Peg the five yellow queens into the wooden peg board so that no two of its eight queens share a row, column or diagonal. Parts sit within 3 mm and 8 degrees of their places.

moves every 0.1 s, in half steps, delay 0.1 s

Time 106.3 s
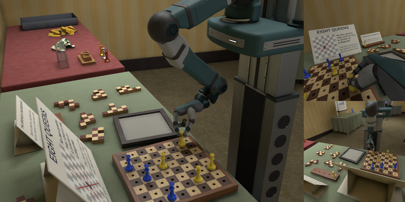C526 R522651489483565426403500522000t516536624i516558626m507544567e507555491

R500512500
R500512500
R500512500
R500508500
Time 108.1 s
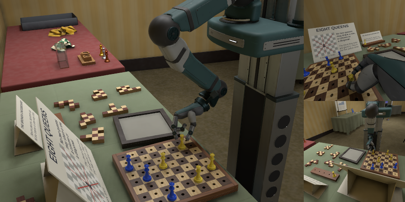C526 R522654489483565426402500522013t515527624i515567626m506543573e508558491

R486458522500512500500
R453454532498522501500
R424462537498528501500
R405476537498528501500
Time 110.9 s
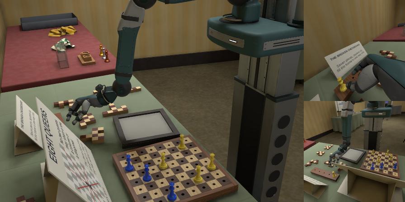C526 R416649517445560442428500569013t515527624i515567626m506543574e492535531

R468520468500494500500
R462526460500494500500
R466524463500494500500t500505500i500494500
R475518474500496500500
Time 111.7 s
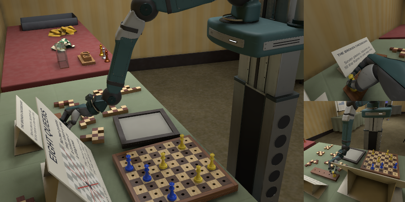C526 R408655508448560439424500565006t515532624i515561626m506543574e493545526

Rt500501500
Rt500504499i501494498m500500499
Rt500507497i501492496m500500497
R500498500t501508497i501493497
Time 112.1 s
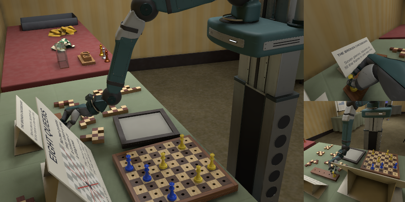C526 R407655508448560439424500565002t515534625i516556627m506543574e493545526

R500482500t500510498i501492498m500500497
R504464500m500500497
R531454495500498500500i502491497m500500497
R560454488500496500500
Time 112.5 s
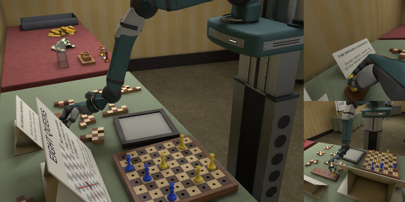C526 R408651508448560439424500565000t515535625i516556626m506543571e493541526

R584462482500494500500t501508497m500500497
R597474478500494500500
R606484476500494500500
R609490474500492500500t502508498m500501498
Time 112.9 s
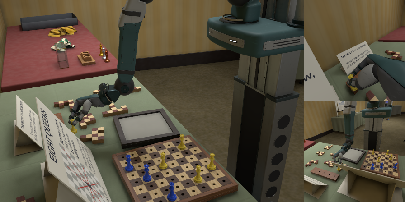C526 R424643506450560438422500563000t515535625i517556626m506544567e493528524

R609492474500492500500
R608494473498492501500
R608494473498490501500
R609496474500490500500
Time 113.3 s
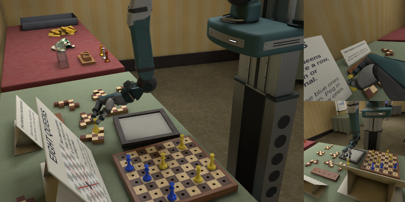C526 R446641502453560435419500559000t515535625i517555626m506545565e494524520

R609496474500488500500
R609496474500488500500
R609498474498488501500
R609500474498486501500
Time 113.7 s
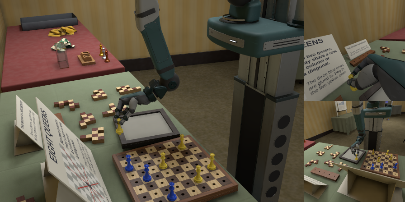C526 R469640498458560432415500553000t515535625i517555626m506545565e495525514

R609504474500484500500
R606508476500484500500
R597520478498484501500
R581530481497486499500
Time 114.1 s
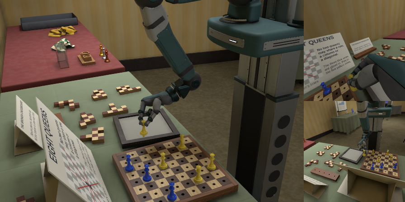C526 R491640493465560428410500544000t515535625i517555626m506545565e497533506

R549536487499490498500
R521534493
R505524498
hold
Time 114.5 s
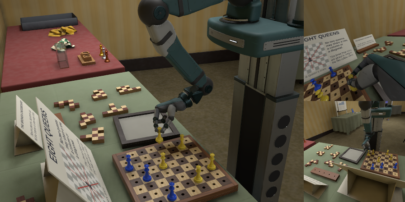C526 R502646491470560426407500538000t515535625i517555626m506545565e500545500

R500502500
hold
hold
R500502500t502509498i500492498m500500499
R502504499
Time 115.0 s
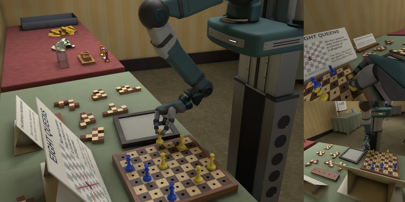C526 R503648491470560426407501537000t515535625i517555626m506545565e500546500

R502508499
R502510499
R500512500t502507498i501493498m500500501
R500512500t501506498i501494498m500500502
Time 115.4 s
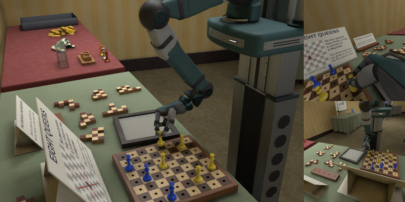C526 R503650491471560426407501537000t516535625i516556626m506545564e501547500

R501512502
R500500500500500500500t499506498m500499502
hold
hold
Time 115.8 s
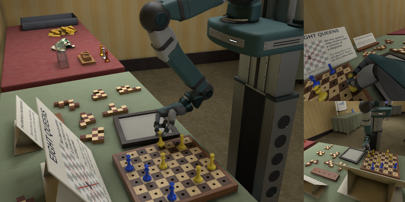C526 R503651491470560425407500537000t517535625i516556626m506544566e501548500

hold
hold
hold
Rt499507498i501493498
R503496501
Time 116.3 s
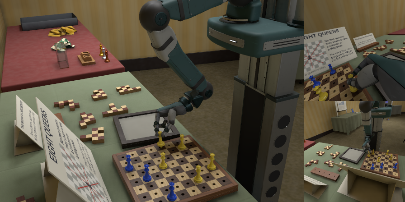C526 R503651491470560425407500537000t517535625i516556626m506544567e501548500

R503492501t499508498i501492498m500501499
R500492500
Ri501491497m500501498
Rt501509498
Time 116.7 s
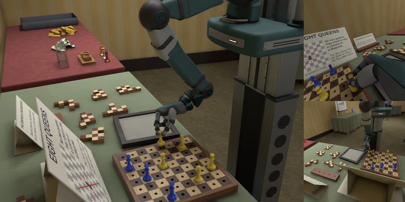C526 R503649491470560425407500537000t515535625i516556627m506544566e501547500

hold
Rm500500499
R496500502
R494500501
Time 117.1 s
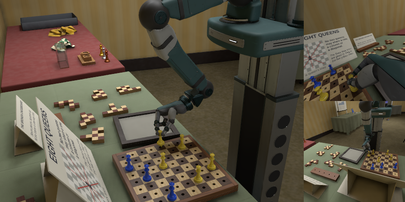C526 R503649491470560425407500537000t516535625i516555626m506545565e501547500

R494504501
R498510501500500500500
R500512500
R500512500
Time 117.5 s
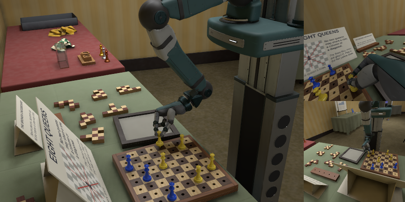C526 R502650491470560426407500538000t515535625i516556626m506545565e501548500

R500512500
R501512502
R501512502
R500508500
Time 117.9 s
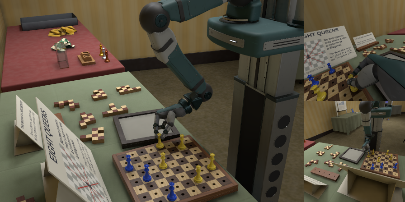C526 R502653491470560426407500538000t515535625i516556626m506545565e501550500

R500504500
hold
hold
R500500500
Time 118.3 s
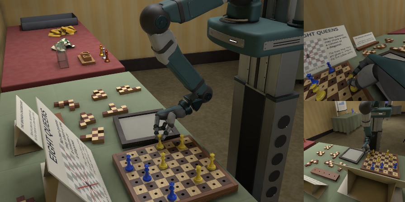C526 R502654491470560426407500538000t516535625i516555626m506545565e501551500

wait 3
Rt500508498i501493498
Rt500503499i501497499
Rt500499500i500501500
Rt500497500i500503500
Rt500495500i499505500
Rt500490499i498514499m500500502
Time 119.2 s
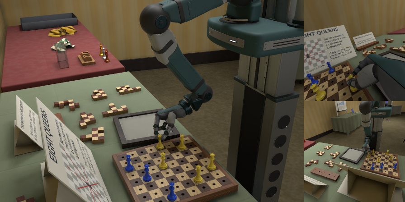C526 R502654491470560426407500538003t516533625i516557626m506545565e501551500

Rt500493499i499510499
Rt500497499i500506499m500498505
Rt500501500m500499504
Ri500499500m500500503
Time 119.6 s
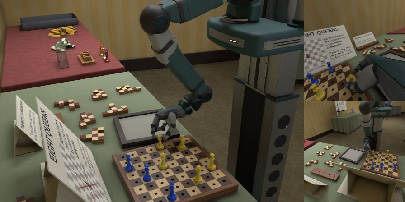C526 R502654491470560426407500538016t515526624i515568625m506544567e501551500

Rm500500502
R502488505500502500500m500500502
R504474514500504500500m500500502
R510458526500506500500m500500502
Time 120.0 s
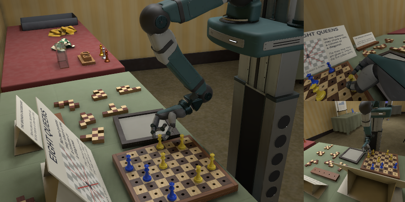C526 R502654491470560426407500538014t516527625i515567625m506543570e501550501

R517446538500510500500m500500502
R522438547500512500500m500500502
R523438551500516500500m500500502
R521450546498514501500
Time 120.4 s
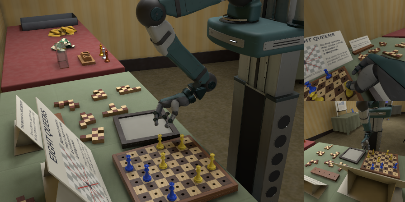C526 R505643498465560428410500544013t516527625i515567625m506543573e498544506

R517464536498512501500
R510480522500508500500
R505490511
hold
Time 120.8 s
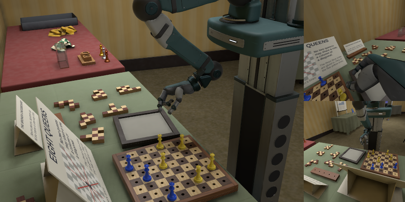C526 R509634506459560431414501551013t516527625i515567625m506543574e495542512

R501500502
hold
hold
hold
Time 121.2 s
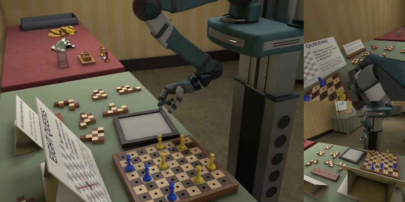C526 R509634507459560432415501552013t516527625i515567625m506543574e495542513

hold
hold
hold
hold
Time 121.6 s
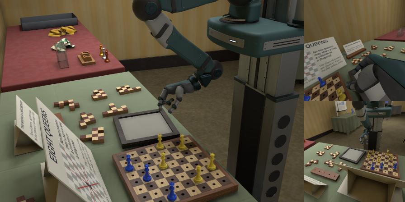C526 R509634507459560432415501552013t516527625i515567625m506543574e495542513

hold
hold
hold
hold
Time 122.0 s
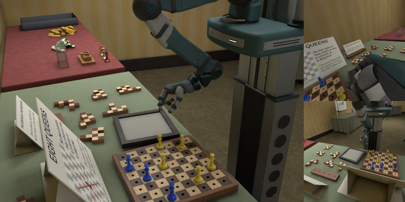C526 R509634507459560432415501552013t516527625i515567625m506543574e495542513

done
